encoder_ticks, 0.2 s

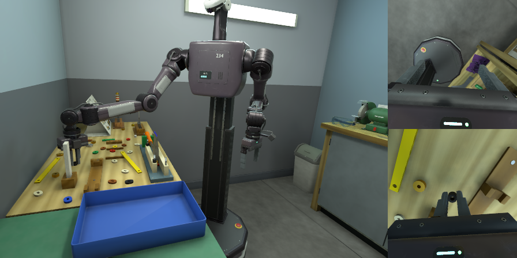R joints 36 14 21 49 23 -86 60, 564 -480 832, 1 0 -100, -95 30 -1, 17. L joints -47 -3 2 135 8 -88 58, 222 239 850, 0 0 -100, 93 -36 0, 110. Torso joints 809. Base. Camera 1208 342 1252, -90 -36 -26, -38 92 5
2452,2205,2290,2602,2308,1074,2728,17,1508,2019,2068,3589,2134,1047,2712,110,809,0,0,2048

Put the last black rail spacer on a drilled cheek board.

2376,2176,2242,2754,2335,992,2705,0,1508,2018,2068,3589,2134,1047,2711,110,809,0,0,2048
